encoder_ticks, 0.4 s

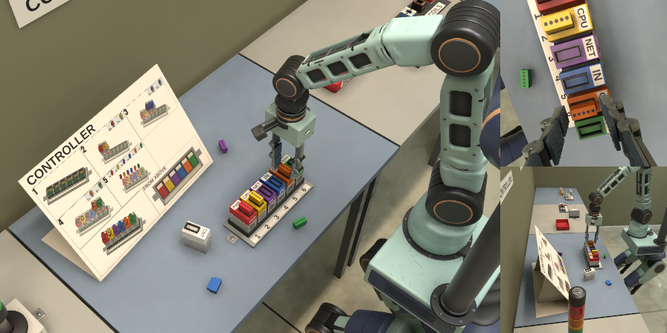R joints -21 8 -9 124 1 47 -79, 389 76 115, 1 0 -100, 100 -1 1, 44. Torso joints 239. Base. Camera -85 769 1167, 40 -47 -79, -76 -65 0
1812,2140,1944,3462,2064,2587,1151,44,239,0,0,2048

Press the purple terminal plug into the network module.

1814,2125,1944,3433,2060,2631,1155,48,239,0,0,2048
